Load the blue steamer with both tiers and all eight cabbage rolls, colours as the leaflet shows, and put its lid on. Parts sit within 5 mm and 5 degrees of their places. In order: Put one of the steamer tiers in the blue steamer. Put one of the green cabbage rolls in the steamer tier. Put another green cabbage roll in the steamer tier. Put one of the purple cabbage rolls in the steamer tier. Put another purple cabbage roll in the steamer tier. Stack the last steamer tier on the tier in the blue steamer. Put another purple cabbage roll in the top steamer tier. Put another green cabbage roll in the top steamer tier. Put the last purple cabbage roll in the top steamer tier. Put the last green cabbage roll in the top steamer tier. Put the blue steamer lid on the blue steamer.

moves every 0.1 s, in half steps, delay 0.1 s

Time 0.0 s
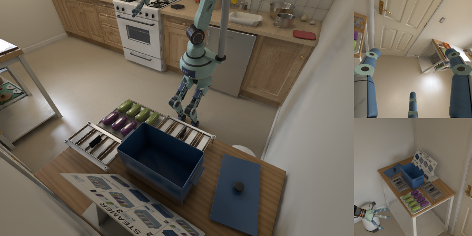C546 R429579558419542460454497589142t500418647i571541647m429541647e563550609

hold
B502501502
B509504507
B518508514
B527511520
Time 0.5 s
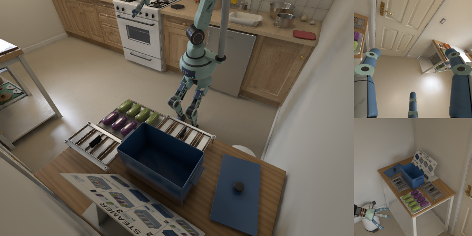C546 R430578554419542458453497588142t500418647i571541647m429541647e562550608

B535515526
B542519533
B548522538
B554525542
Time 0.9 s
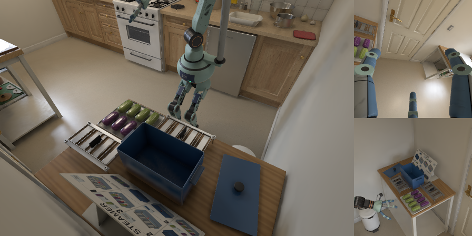C546 R430579529423542452446497584142t500418647i571541647m429541647e558550595

B558526545
B560528547
B562529549
B562529549
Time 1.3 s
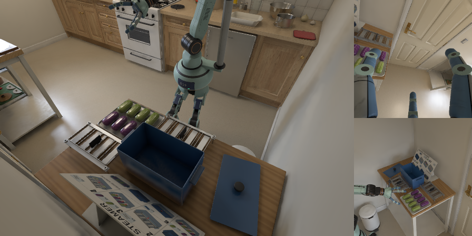C546 R435579488430542442435497576142t500418647i571541647m429541647e553550573

B562529549
B560528548
B557526545
B553524541
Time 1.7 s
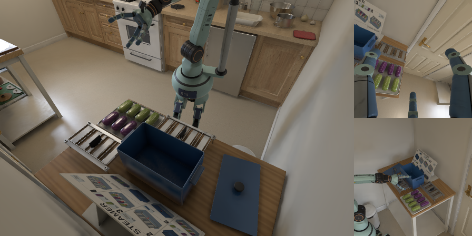C546 R447579446440542432425497566142t500418647i571541647m429541647e552550547

B547522536
B540518531
B533515526
B525511520
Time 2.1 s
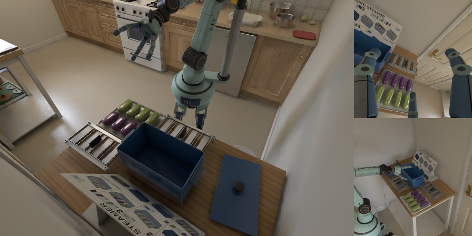C546 R460579418447542427418497557142t500418647i571541647m429541647e553550528

B516507513
hold
hold
hold
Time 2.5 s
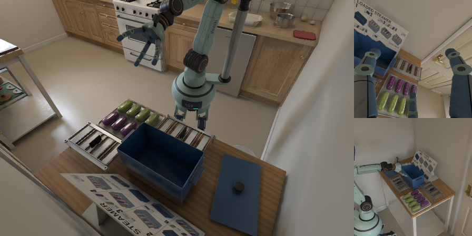C546 R464579409449542425416497555142t500418647i571541647m429541647e554550521

hold
hold
hold
hold
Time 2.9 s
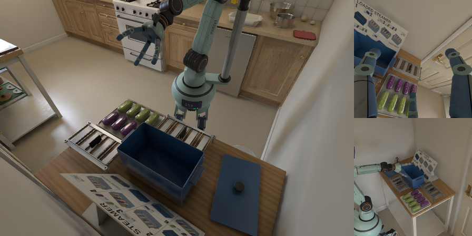C546 R464579410449542425416497555142t500418647i571541647m429541647e554550521

hold
R500494500
R500482500e500484502
R500466500e498466502
R500454498e498458502
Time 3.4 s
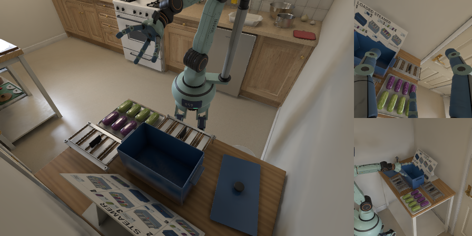C546 R464576410449542425416497555142t500418647i571541647m429541647e554549521

R500450498e498460502
R500448500e500460502
R500454500e500460502
R500460500e500460502
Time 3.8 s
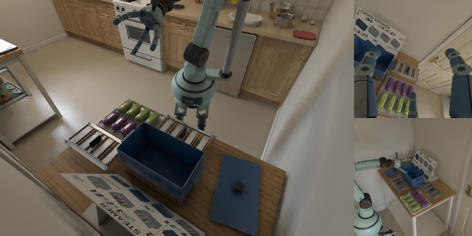C546 R464565410449542425416497555142t500418647i571541647m429541647e553540521

R500458500e500458502
R500458500498500500500e498458502
R500460500e498456502
R498460500e498456502
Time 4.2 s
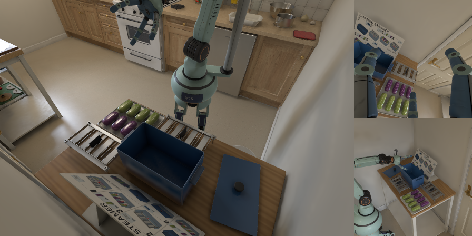C546 R464556410450542424416498555142t500418647i571541647m429541647e553532522

R498466498e495456503
R500480498502500500500e495460503
R500494500
hold
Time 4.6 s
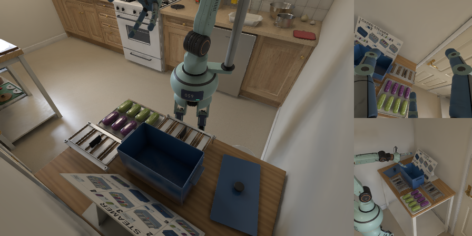C546 R464549410449542424416497555142t500418647i571541647m429541647e552522522

R501502504
hold
hold
R501514486503498494500t500505500i495497500m505497500
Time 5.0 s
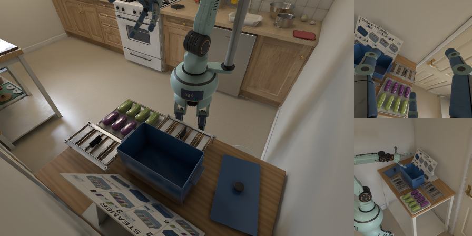C546 R464550411449542425416497555142t500418647i571541647m429541647e552522522

R504530476506498491500t500512500i490494500m510494500
R510548467509496485500i490494500m510494500
R515564460511494482500t500510499i491495499m509495499
R519578453516494479500t500506500i491495500m509495500
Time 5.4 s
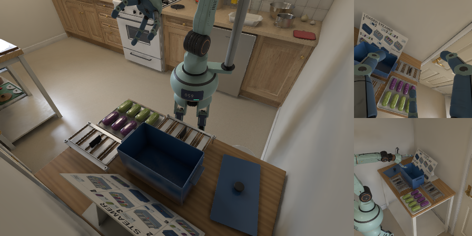C546 R465558405455550426415502553125t500429647i561535647m439535647e548520520

R523584451518494477500t500506500i490495500m510495500
R529586454518494479500t500505500i490494500m510494500
R534588457518496479500t500506500i490494500m510494500
R537588462518496479500t500507500i490494500m510494500
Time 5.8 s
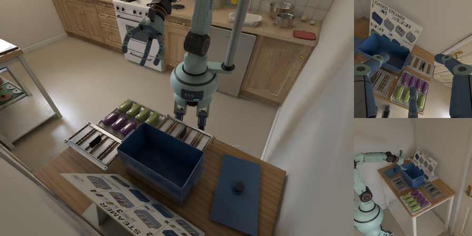C546 R471577395467566432414509550103t500437647i550529647m450529647e538518510

R539588464520496481500t500508500i490494500m510494500
R540588469522496482500t500509500i490494500m510494500
R543588473521498484500t500509500i490494500m510494500
R545588478521498486500t500509500i489494500m511494500
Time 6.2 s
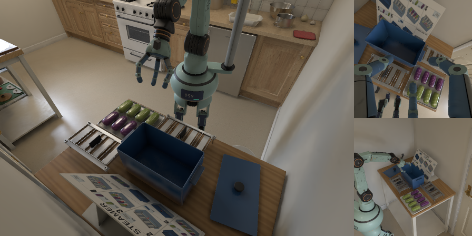C546 R480597388479579443414513550079t500446647i538522647m462522647e530517498

R548588480523498486500t500509500i489494500m511494500
R550590485525498486500t500512500i489494500m511494500
R549588489525498488500t500512500i489494500m511494500
R552590495524498490500t500512500i490494500m510494500
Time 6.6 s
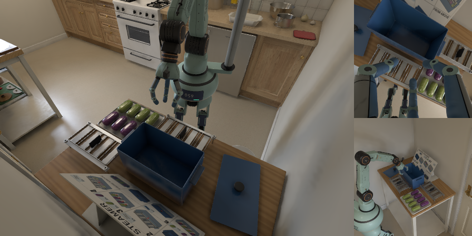C546 R490617384487590458415513552052t500459647i526515647m474515647e524519484

R553588500524498492500t500512500i495497500m505497500
R554588504525500494500t500512500i496497500m504497500
R553586508525500494500t500512500
R547576509523500496500t500507497i488493495m512493495
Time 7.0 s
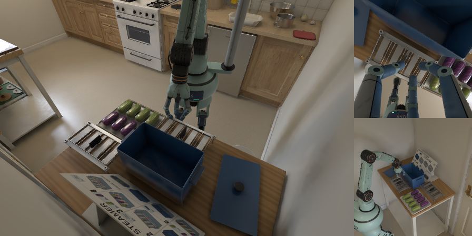C546 R502637385492597476416507553031t500473647i519511647m481511647e522524469

R541564511518500499500t500504500i499500500m501500500
R532550512514498501500t500502500
R521532510510498500500
R509518506
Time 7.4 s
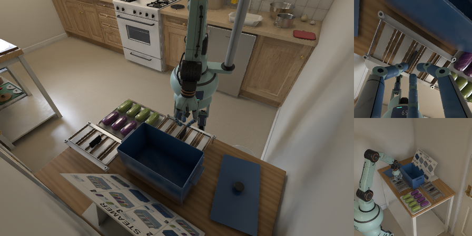C546 R510650387493599488415500553022t500479646i516509646m484509646e523529458

R502504500i501500500m499500500
hold
hold
R494512497
R489524494
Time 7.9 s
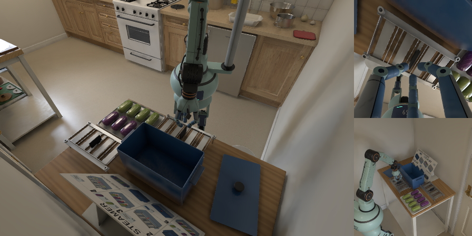C546 R511651387493599490415500553024t500480646i517510647m483510647e523530457

R489534494500502500500
R493538495
R496534497
R498524498
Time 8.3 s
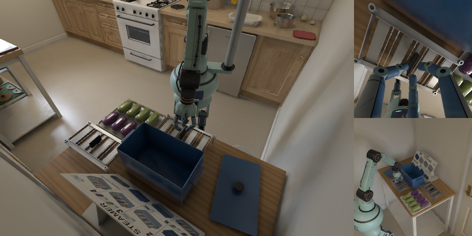C546 R509658386493599490416500554024t500480646i517510647m483510647e522533452

R498518498
R498514498
hold
hold
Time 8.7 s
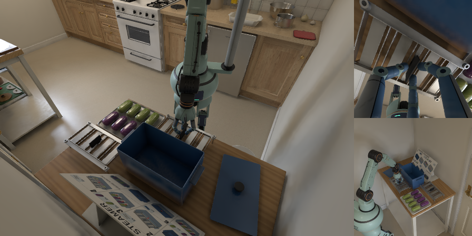C546 R508662386493599490416500554024t500480646i517510647m483510647e521535449

Rt500504500i495498500m505498500
hold
Rt500504500i495498500m505498500
Rt500504500i495497500m505497500
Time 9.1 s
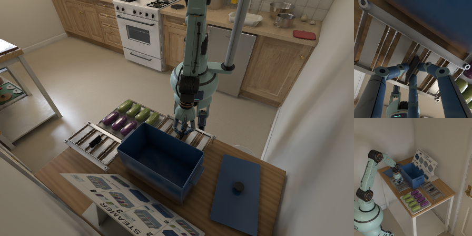C546 R508663386493599489416500554018t500483646i515509647m485509647e521535449

Rt500504500i495497500m505497500
Rt500504500i495497500m505497500
Rt500504500i495497499m505497499
Rt500505500i497498499m505496499
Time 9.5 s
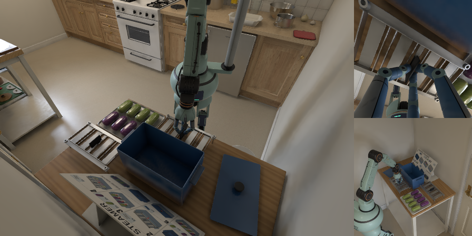C546 R508662386493599490416500554008t500487646i510506647m490506647e521535449

Rt500501500m502498499
Rt500512493i485490489m515490489
Rt500524484i471482475m528482475
Rt500531476i465478463m535478463
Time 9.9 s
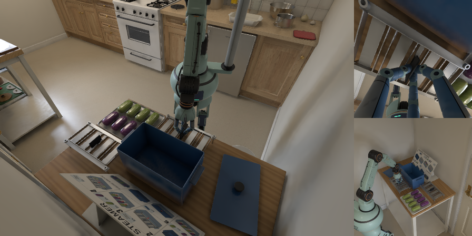C546 R508663386493599490416500554001t500489647i506504646m494504646e521535449

Rt500530477
Ri466480465
Rt500529478
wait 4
R500496502
hold
hold
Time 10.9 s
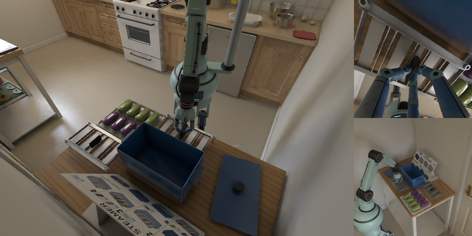C546 R508663386493599490416500554000t500490645i505504645m495504645e521535449

hold
R500482500
R500462500
R498440498
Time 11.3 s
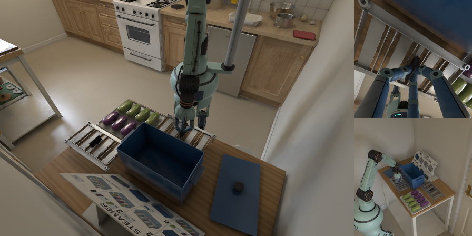C546 R508660386493599490416500554000t500490645i505504645m495504645e521535450

R499422496
R497410495
R497406495
R496404491
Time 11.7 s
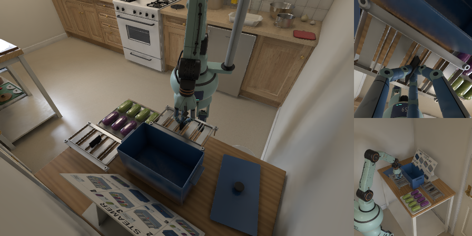C546 R508643385493599489416500554000t500491645i505504645m495504645e523529458

R494404489
R491408484
R485416473
R473436450
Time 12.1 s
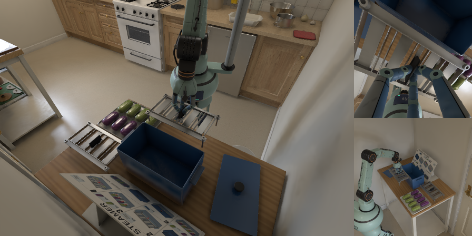C546 R506623382493599489415500553000t500491645i505504645m495504645e524525466

R462462432
R454484420
R452494418
R452498418
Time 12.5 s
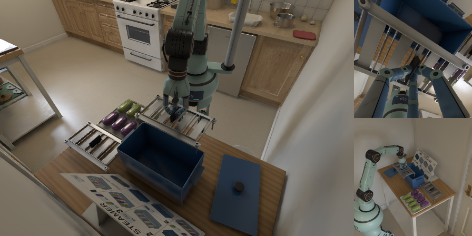C546 R498615367494599490416500554000t500491645i505504645m495504645e520530458

R456500421
R458500427
R463500434
R474504453
